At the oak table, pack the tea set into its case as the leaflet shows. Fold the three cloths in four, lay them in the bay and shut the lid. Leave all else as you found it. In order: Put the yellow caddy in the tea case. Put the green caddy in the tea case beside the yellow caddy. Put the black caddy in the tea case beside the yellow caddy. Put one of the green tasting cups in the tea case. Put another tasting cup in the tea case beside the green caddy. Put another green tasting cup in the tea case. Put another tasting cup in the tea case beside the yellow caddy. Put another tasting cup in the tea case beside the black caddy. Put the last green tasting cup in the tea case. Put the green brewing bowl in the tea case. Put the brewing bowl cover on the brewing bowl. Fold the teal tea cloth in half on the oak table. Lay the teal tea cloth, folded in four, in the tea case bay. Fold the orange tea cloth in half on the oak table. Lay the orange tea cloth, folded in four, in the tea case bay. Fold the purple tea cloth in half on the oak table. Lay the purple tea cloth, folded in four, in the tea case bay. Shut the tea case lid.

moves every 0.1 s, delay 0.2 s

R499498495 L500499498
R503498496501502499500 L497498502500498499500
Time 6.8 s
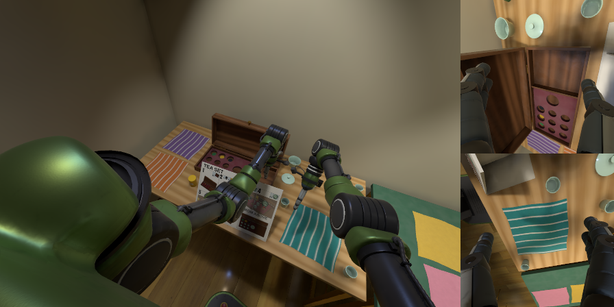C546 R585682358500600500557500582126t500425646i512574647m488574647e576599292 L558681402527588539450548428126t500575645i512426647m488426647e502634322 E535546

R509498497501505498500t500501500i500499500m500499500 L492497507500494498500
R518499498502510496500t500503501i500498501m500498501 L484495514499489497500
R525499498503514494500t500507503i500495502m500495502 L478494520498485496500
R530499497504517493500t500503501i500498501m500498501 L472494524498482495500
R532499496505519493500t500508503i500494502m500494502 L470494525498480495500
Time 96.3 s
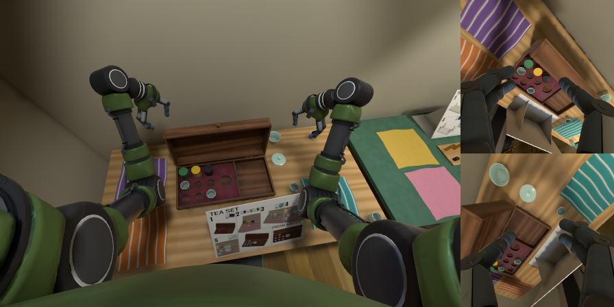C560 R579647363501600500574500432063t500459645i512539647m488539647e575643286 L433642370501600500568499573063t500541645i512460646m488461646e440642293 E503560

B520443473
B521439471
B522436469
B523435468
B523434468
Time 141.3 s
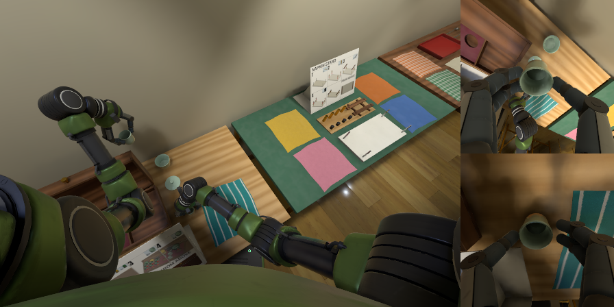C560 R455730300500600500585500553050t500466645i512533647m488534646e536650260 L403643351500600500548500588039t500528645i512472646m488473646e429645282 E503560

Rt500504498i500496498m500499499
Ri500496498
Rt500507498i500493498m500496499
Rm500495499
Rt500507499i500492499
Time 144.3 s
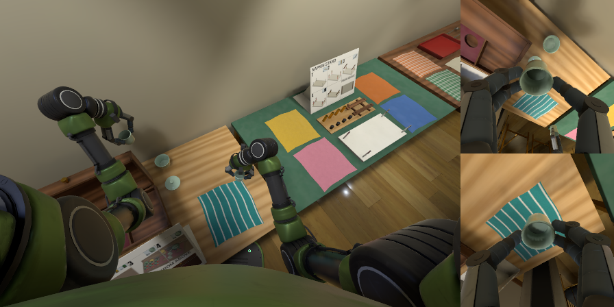C560 R517685330500600499600500492038t500472645i512528647m488527646e558654250 L403643351500600500548500588039t500528645i512472646m488473646e428645282 E503560

R547470525500515499500
R545468526500514499500
R545468525500514499500
R545467525500514499500
R545467525500515499500
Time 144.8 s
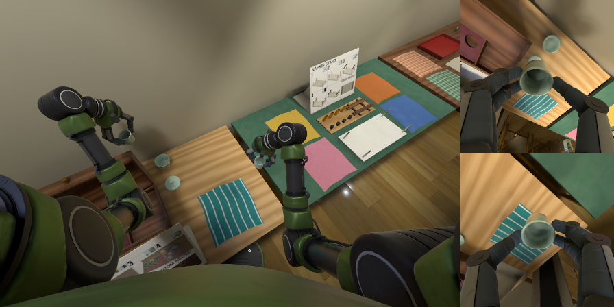C560 R538673342499600500595500470038t500472645i512528647m488527646e559654257 L403643351500600500548500588039t500528645i512472646m488473646e428645282 E503560

R545467526500515500500
R545467526500514500500
R545467525501514500500
R543467525501514499500
R538471521500512499500
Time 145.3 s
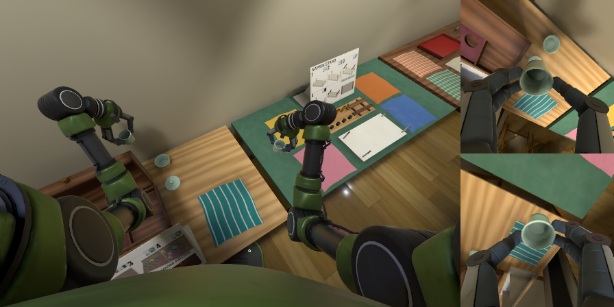C560 R557659353499600499586500450038t500472645i512528647m488527646e564650271 L403643351500600500548500588039t500528645i512472646m488473646e428645281 E503560

R532476517500510499500
R523483512500507500500
R516488508500505500500
R509493504
hold
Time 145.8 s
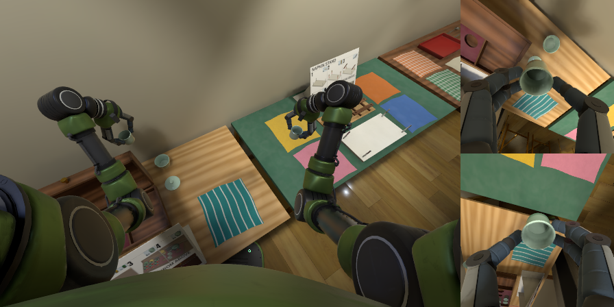C560 R572648362500600500577500436038t500472645i512528647m488527646e570645283 L403643351500600500548500588039t500528645i512472646m488473646e428645281 E503560

hold
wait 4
R499499499
hold
hold
hold
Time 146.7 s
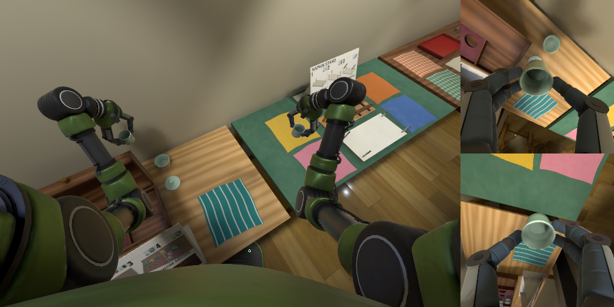C560 R573647363500600499576500435038t500472645i512528647m488527646e571644285 L403643351500600500548500588039t500528645i512472646m488473646e428645281 E503560

B500501500
B498505502
B494512506
B489521510
L496500497501500500500 B485530514
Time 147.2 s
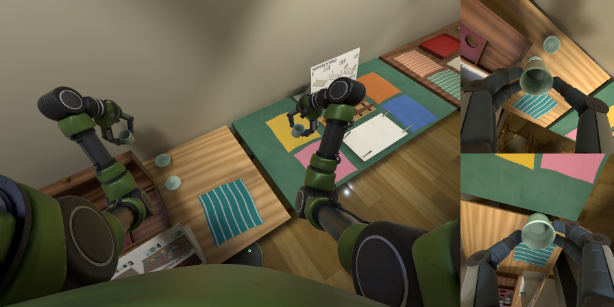C560 R572647363500600499576500435038t500472645i512528647m488527646e570643285 L403643351500600500548500588039t500528645i512472646m488473646e428645281 E503560

R494497496 B482538518
B478545521
B475551523
B472555526
B471558528
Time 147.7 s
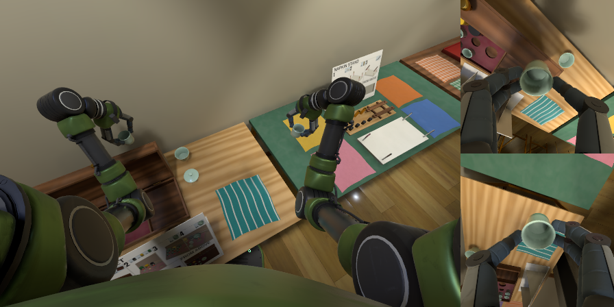C560 R572647363500600499576500435038t500472645i512528647m488527646e573644285 L403643351500600500548500588039t500528645i512472646m488473646e431645282 E503560

B469561529
B469562530
L499499498 B468562530
B469561529
B470559528
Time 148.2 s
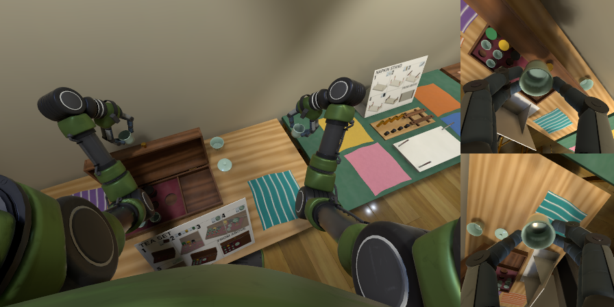C560 R573647363500600499576500435038t500472645i512528647m488527646e575644285 L403643351500600500548500588039t500528645i512472646m488473646e432646283 E503560

Li500507499m500507498 B473555526
B476549524
B479543521
B482537518
Lt500495499i500505499m500505499 B485529513
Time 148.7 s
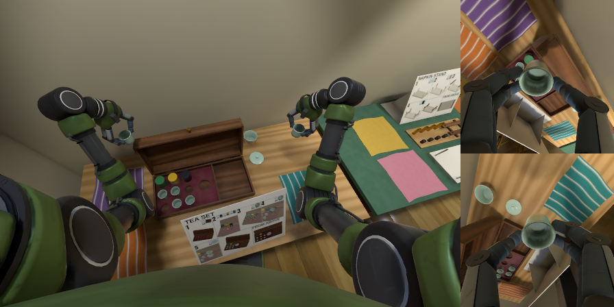C560 R573647363500600500576500435038t500472645i512528647m488527646e575644286 L404643351500600500548500588039t500528645i512472647m488473646e433645283 E503560

B490521509
B494512506
Lt500493499i500506499m500506499
Lt500492499i500507499
Lt500493499i500506499
